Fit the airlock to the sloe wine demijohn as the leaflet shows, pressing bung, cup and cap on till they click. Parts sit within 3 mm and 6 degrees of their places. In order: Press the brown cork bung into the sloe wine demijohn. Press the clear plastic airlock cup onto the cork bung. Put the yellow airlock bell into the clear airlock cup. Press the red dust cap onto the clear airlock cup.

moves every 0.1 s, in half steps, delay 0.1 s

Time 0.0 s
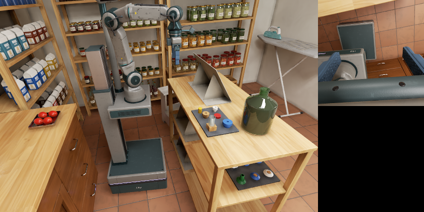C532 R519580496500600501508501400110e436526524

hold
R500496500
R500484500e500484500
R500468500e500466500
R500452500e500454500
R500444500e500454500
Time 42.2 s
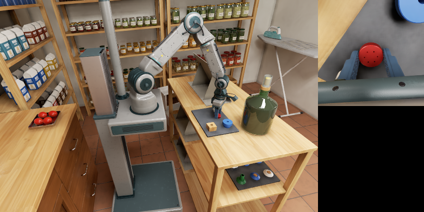C532 R584668481500600500442500418042e540535497

R502450499
R505422497
R512404493
R525394487
R533394482
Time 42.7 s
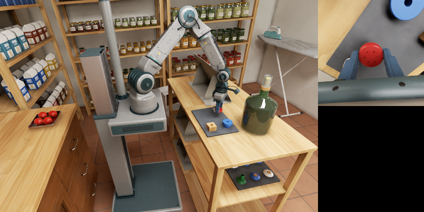C532 R585654480501600500442501418042e532527497

R539398476
R541398475
R542398477
R542398477e486484485
R542398477e491488485
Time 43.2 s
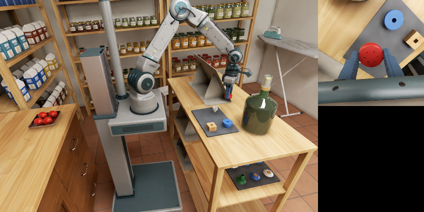C532 R594627475500600500442500418042e524518492

R542398477e495492484
R542398477e500494481
R542398477e507498481
R544400476e516504481
R549404472501498502500e525510480
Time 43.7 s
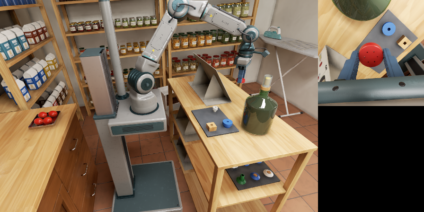C532 R604601469500600500442500418042e523516488

R557410467e541522475
R564420463e555534471
R571436459
R575452458
R566472462
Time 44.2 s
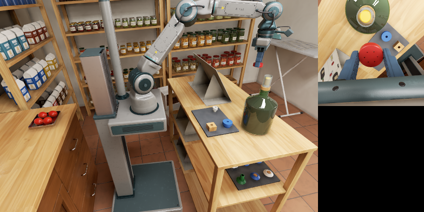C532 R619578460500600500443500418042e534523481

R549488472
R525496487
R510500496
hold
hold
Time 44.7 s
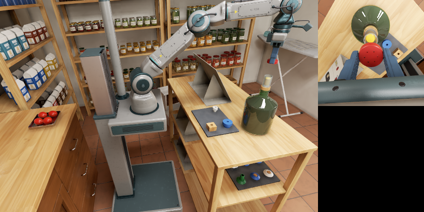C532 R629574454500600500443500418042e545532473

R499524498
R499546498
R502562499
R503564501499502498500
R502554499
